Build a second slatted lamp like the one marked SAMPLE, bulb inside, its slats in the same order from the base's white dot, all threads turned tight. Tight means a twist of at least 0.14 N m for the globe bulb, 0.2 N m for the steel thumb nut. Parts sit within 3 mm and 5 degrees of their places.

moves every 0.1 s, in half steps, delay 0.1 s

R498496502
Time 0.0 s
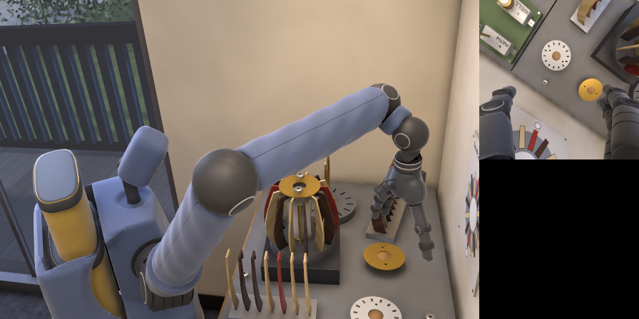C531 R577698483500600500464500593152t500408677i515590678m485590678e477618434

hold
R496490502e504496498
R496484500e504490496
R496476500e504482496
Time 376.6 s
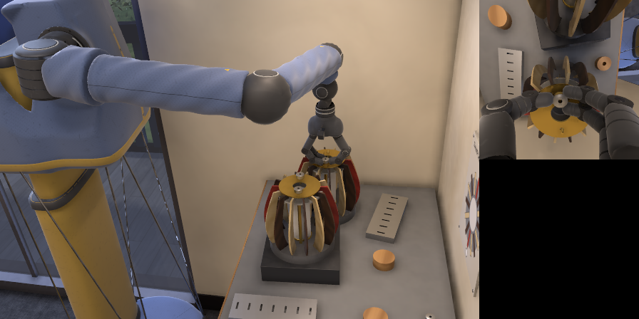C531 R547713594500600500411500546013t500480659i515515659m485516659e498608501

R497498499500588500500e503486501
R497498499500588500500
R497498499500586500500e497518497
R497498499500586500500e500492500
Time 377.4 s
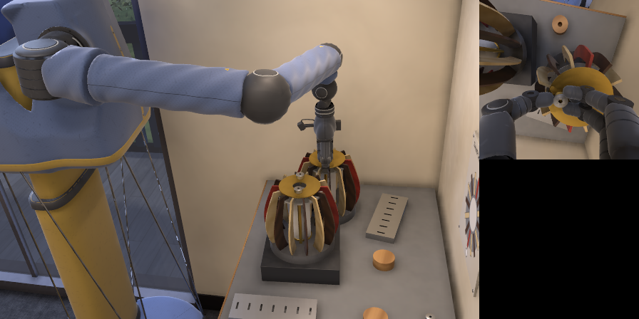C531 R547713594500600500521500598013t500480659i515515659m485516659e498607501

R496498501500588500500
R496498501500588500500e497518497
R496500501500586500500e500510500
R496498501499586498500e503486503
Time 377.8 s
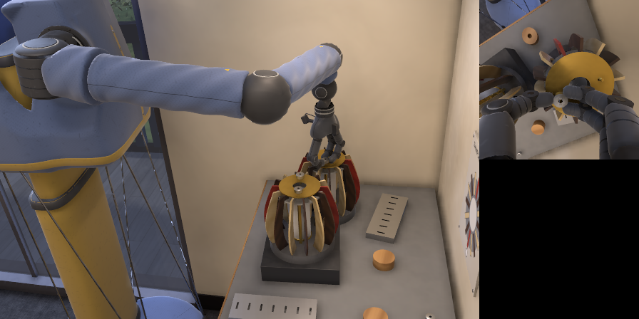C531 R546713594500600500576500565013t500480659i515515659m485516659e498608501

R496498501499592498500
R496498501500596500500e498516501
R496498501500572500500
R496500501500534500500
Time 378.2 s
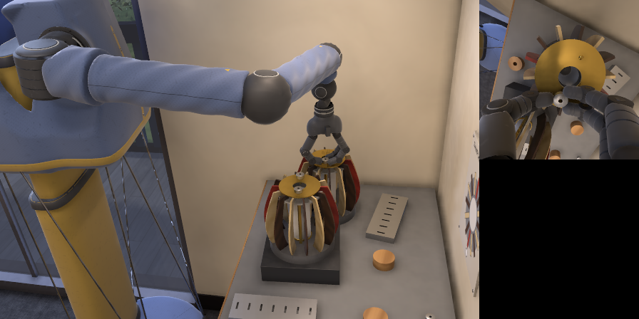C531 R546713594500600499600500503013t500480659i515515659m485516659e498608501

hold
hold
R499498503500500500500
hold
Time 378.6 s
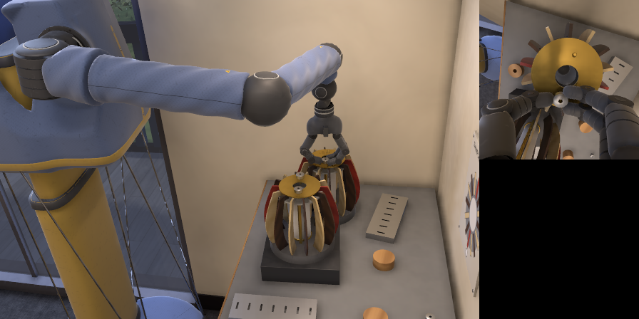C531 R546713594500600500600500495013t500480659i515515659m485516659e498609501

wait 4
Rt500504497i500497499
hold
hold
R496498501500494500500t500502499i500499499m500498499
R496498501500484500500t500500501i500501500m500501500e503480501
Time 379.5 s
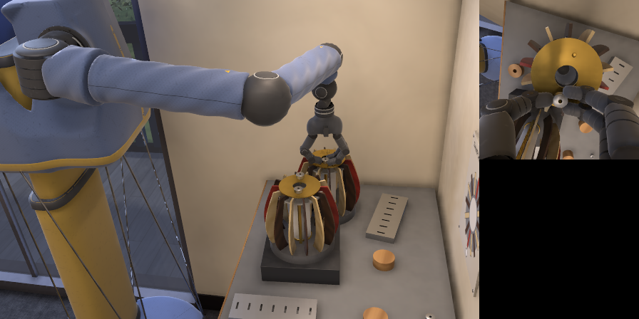C531 R546713595500600500600500495013t500480658i515515659m485516659e498609501

R496496499500466500500t500498501i500502500m500502500
R496492501500448500500t500497500i500502500m500503500
R498492501500428500500t500496500i500503500m500504500
R498490501500412500500m500504500e503470503
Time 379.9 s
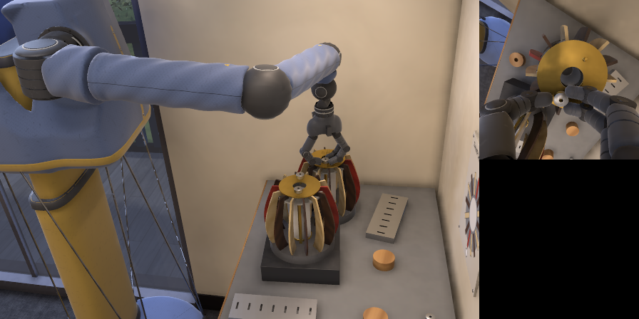C531 R546713594500600499597500526019t500478659i515519660m485519659e499605501

R498492501500404500500t500498500i500502499e504468505
R500494500500402500500e501468504
R501496502500400500500
R501498502500400500500i500501500
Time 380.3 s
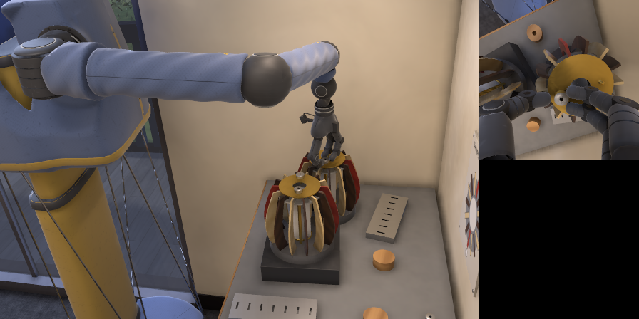C531 R546712594500600499556500583024t500475659i515521659m485522660e499598502

R501500502500400500500i500501501
R501496504500402500500i500501501e503468509
R499496503500402500500i500501501
R499496504500402500500
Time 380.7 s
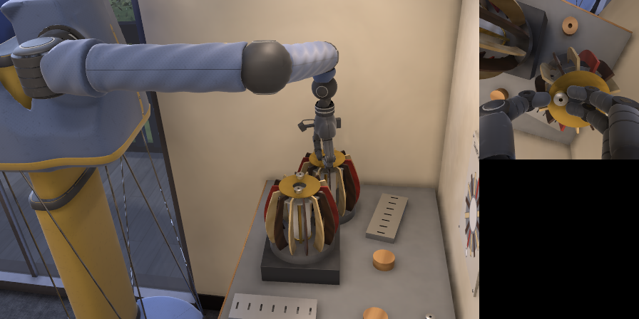C531 R547712594500600500485500599025t500475659i515522660m485522660e500591503

R501496504500402500500i500501500e503466514
R501498504500402500500
R501496504500402500500
R497498503498400501500e502464525
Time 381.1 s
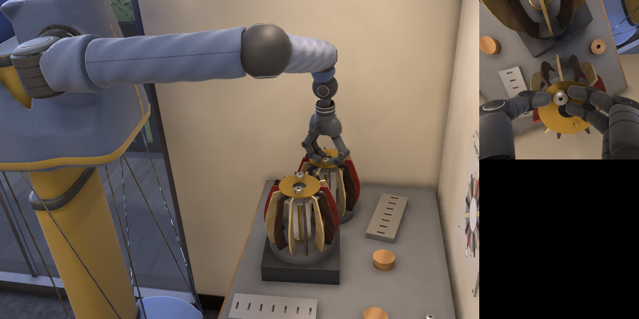C531 R547712594500600500422500563025t500475659i515523660m485522660e500583506

R498496505498400501500
R499496504500398500500
R499496504500396500500e499460522
R496498506500396500500
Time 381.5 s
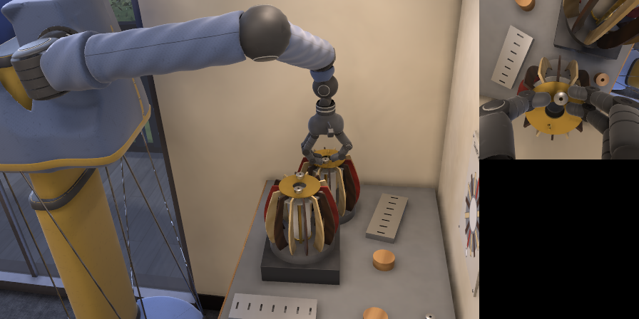C531 R547712594500600499400500492025t500475659i515523660m485522660e500575510

R498496505500398500500
R497498503500396500500e498458530
R497496503500396500500
R497496503500398500500
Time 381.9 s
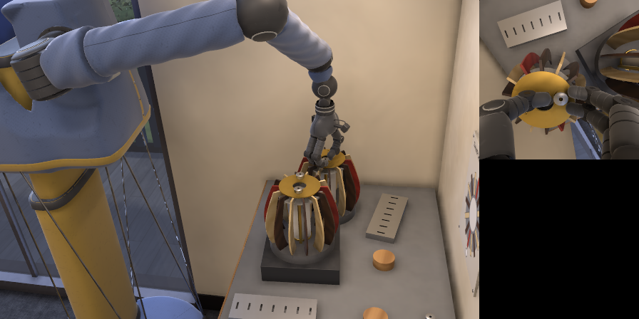C531 R547712595500600500435500424025t500475659i515523660m485522660e500565517

R495498504500398500500
R495498504500394500500
R496498501500392500500e494460544
R496498501500392500500
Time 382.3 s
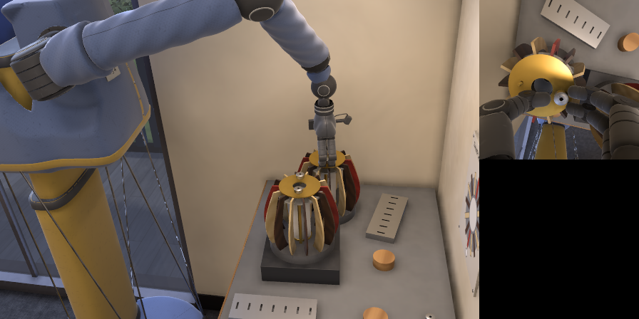C531 R547712595500600500508500400025t500475659i515523660m485522660e499556524

R496498501500394500500
R496502501500392500500
R498506501498394501500
R498504501498428501500
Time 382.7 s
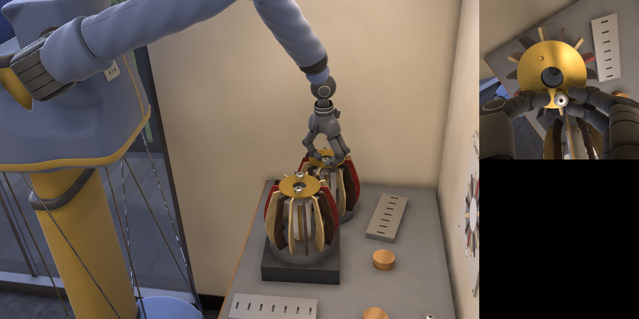C531 R546713595500600500577500437025t500475659i515523660m485522660e497547534

R497498503500470500500
hold
R498498501
hold
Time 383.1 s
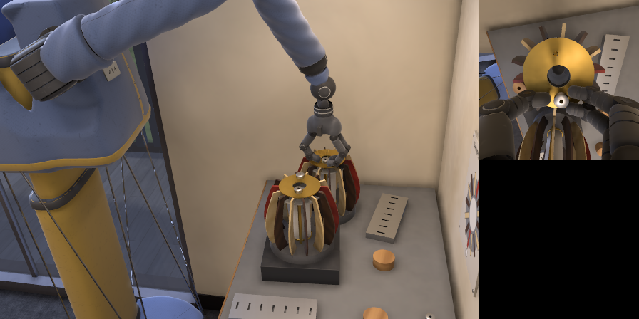C531 R546713595500600500590500456025t500475659i515523660m485522660e496544538

hold
R497498503500502500500t500506500i500495500m500496500
R497498503500506500500e506516487
R498498501500510500500i500495500m500496501e507520485
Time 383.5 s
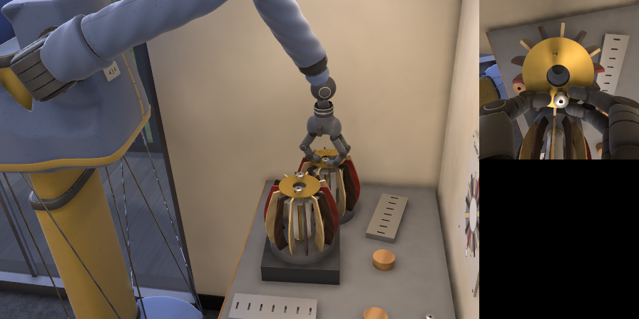C531 R546713595500600500589500455021t500478659i515521660m485521660e496544538

R498498501500516500500t500503500i500495500m500501500
R499498503500532500500t500499500i500499500m500500499
R499498504500554500500t500501498i500499499m500498499
R499498503500578500500t500503497i500497498m500496498
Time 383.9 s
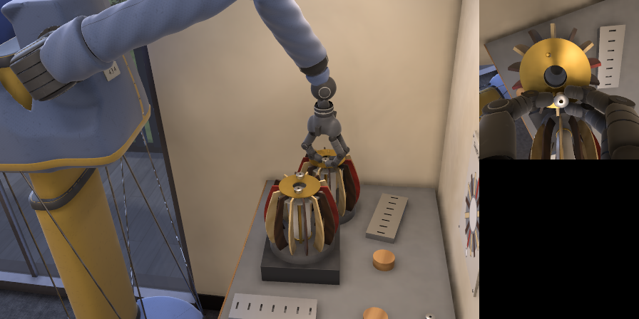C531 R546713595500600500579500438016t500480659i515517660m485520660e497547534

R499498503500598500500t500505497m500495498
R501498502500608500500t500504498
R501498504499608498500t500505498i500496498m500496499e510548467
R501498502499606498500
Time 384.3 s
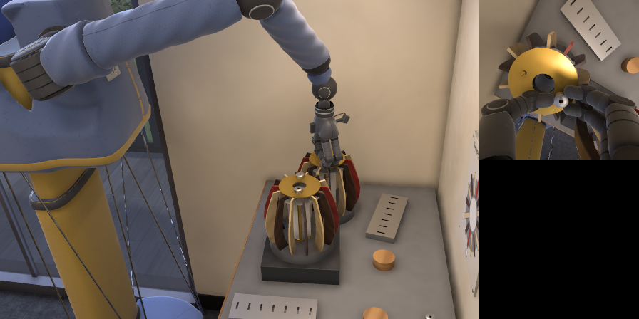C531 R547714595500600500518500402014t500481658i515517659m485518659e499555525

R501498502500606500500m500496499
R501498502500604500500
R501498502500602500500e505550473
R500498500500602500500
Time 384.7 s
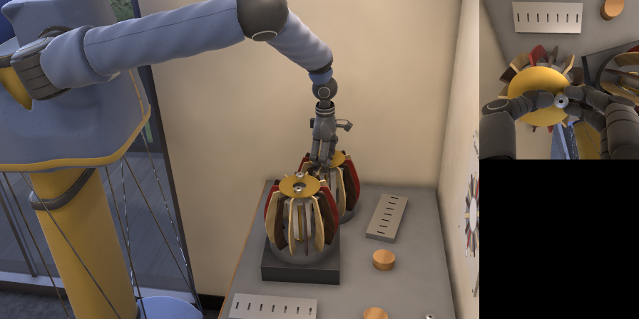C531 R547714595500600500443500418014t500481658i515517659m485518659e500565517

R500498500500604500500
R500498500500604500500e502544482
R499498498500604500500
R497498499498602501500
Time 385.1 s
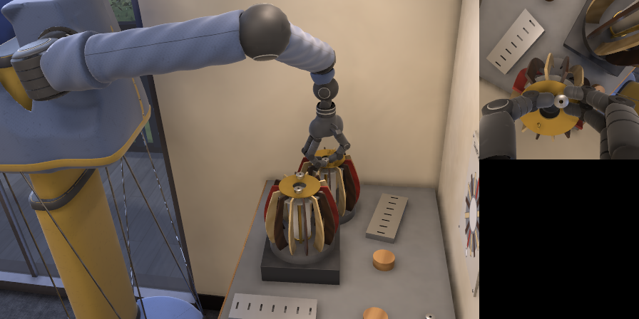C531 R548714594500600500402500482013t500481658i515517659m485518659e500574511

R497498499498600501500
R497498499499600498500
R497498499499600498500e500538487
R496498499500598500500
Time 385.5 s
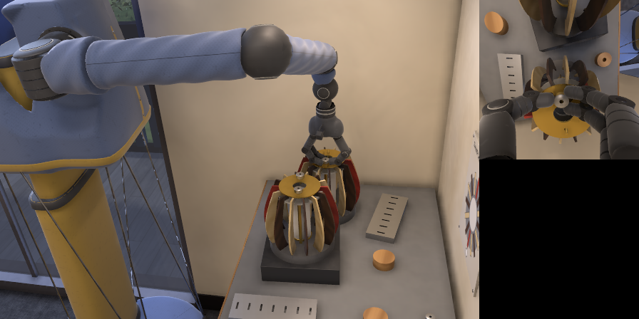C531 R547714594501600500416500554013t500481658i515517659m485518660e500584506

R496498501500598500500
R496498501500600500500
R496498501500600500500e499536492
R496498501500600500500
